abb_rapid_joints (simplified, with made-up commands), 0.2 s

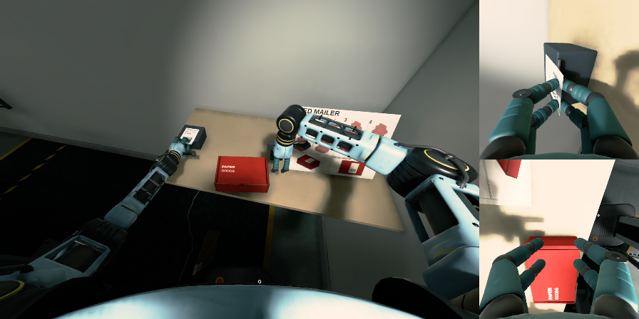R joints 72 36 -82 89 75 -87 -125, 509 -151 151, 1 0 -100, -100 4 -1, 44, tips 19 -30 131, 19 30 131, -19 31 131, -19 -30 131. L joints 25 25 -30 63 -16 -12 53, 697 280 78, 94 -5 -34, -34 2 -94, 0, tips 19 6 131, 19 -6 131, -19 -7 131, -19 6 131. Torso joints 775. Base. Head 0 52. Camera 129 0 668, 61 0 -79, 0 -100 0
T_ROB_R: MoveAbsJ [72.1,36.1,-81.9,89.5,74.9,-87.0,-125.2], v10, fine, tool0;
T_ROB_R: g_MoveTo 44.3;
T_ROB_R: Set_thumb [18.7,-30.1,130.8];
T_ROB_R: Set_index [18.6,30.3,130.9];
T_ROB_R: Set_middle [-18.6,30.7,130.6];
T_ROB_R: Set_ring [-18.6,-30.2,130.9];
T_ROB_L: MoveAbsJ [25.1,25.0,-30.1,62.9,-16.0,-11.6,52.6], v10, fine, tool0;
T_ROB_L: g_MoveTo 0.0;
T_ROB_L: Set_thumb [18.7,5.9,130.6];
T_ROB_L: Set_index [18.6,-6.2,131.5];
T_ROB_L: Set_middle [-18.6,-6.5,130.6];
T_ROB_L: Set_ring [-18.6,5.6,130.7];
Set_torso [775.0];
Set_base [0.0,0.0,0.0];
Set_head [0.1,52.0];

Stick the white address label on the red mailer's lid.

T_ROB_R: MoveAbsJ [72.2,36.1,-81.9,89.6,74.9,-87.1,-125.1], v10, fine, tool0;
T_ROB_R: g_MoveTo 44.6;
T_ROB_R: Set_thumb [18.7,-30.3,130.9];
T_ROB_R: Set_index [18.6,30.5,130.7];
T_ROB_R: Set_middle [-18.6,31.0,130.6];
T_ROB_R: Set_ring [-18.6,-30.2,130.5];
T_ROB_L: MoveAbsJ [24.8,26.3,-30.7,65.7,-14.8,-13.8,52.6], v60, fine, tool0;
T_ROB_L: Set_thumb [18.7,-3.9,125.9];
T_ROB_L: Set_index [18.6,12.2,122.5];
T_ROB_L: Set_middle [-18.6,7.6,123.6];
T_ROB_L: Set_ring [-18.6,-9.1,122.7];
Set_base [-0.1,0.0,0.0];
